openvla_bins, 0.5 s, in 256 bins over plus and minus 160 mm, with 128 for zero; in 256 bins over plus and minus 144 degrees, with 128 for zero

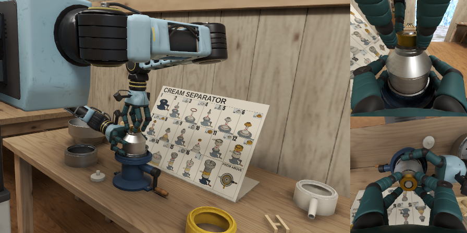R -141 37 942, -9 97 22, -72 -22 66, 25, tips 19 -21 131, 19 21 131, -19 21 131, -19 -21 131. L -149 103 957, 75 38 -55, -63 12 -77, 74, tips 19 45 131, 19 -45 131, -19 -51 131, -19 51 131. Base. Camera 473, 9 -97 -22

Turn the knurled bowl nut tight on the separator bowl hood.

128 128 128 133 77 116 57 128 128 128 128 128 128 128 128 128 128 128 128 128 128 128 128 128 128 136 128 128 128 128 128 128 128 128 128 128 128 128 128 128 128
